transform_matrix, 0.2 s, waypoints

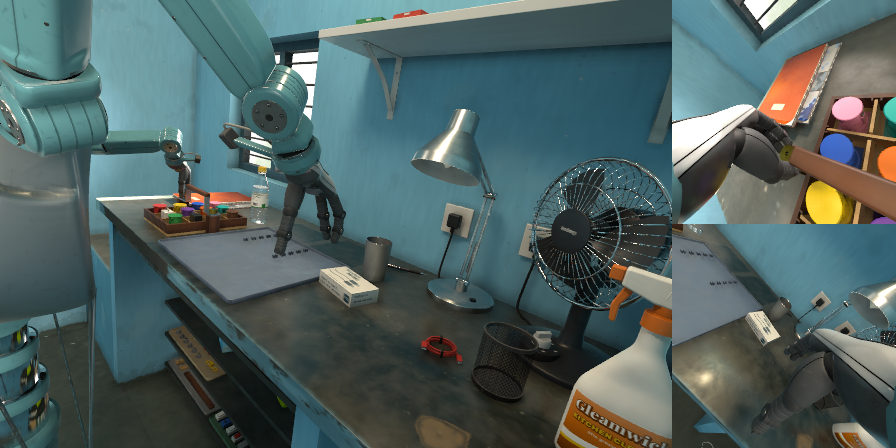R 302 -500 206, 0 0 -100, 100 0 0, 96, tips 15 -12 123, 21 106 124, 4 106 125. L 578 351 86, 1 0 -100, -67 -74 0, 25, tips 16 -27 124, 22 -67 125, 4 -68 126. Base. Camera -102 -837 376, 79 56 -25, 60 -79 13
right matrix: -0.001 1.000 -0.001 0.302 1.000 0.001 0.000 -0.500 0.000 -0.001 -1.000 0.206; gripper: 0.096; thumb: 0.015 -0.012 0.123; index: 0.021 0.106 0.124; middle: 0.004 0.106 0.125
left matrix: 0.742 -0.670 0.007 0.578 -0.670 -0.742 -0.001 0.351 0.006 -0.004 -1.000 0.086; gripper: 0.025; thumb: 0.016 -0.027 0.124; index: 0.022 -0.067 0.125; middle: 0.004 -0.068 0.126
base: 0.000 0.000 0.000

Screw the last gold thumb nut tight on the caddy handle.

right matrix: -0.001 1.000 0.000 0.302 1.000 0.001 0.000 -0.500 0.000 0.000 -1.000 0.206
left matrix: 0.741 -0.672 0.005 0.579 -0.672 -0.741 -0.001 0.350 0.004 -0.003 -1.000 0.086; gripper: 0.006; thumb: 0.015 -0.036 0.122; index: 0.021 -0.063 0.124; middle: 0.004 -0.064 0.124
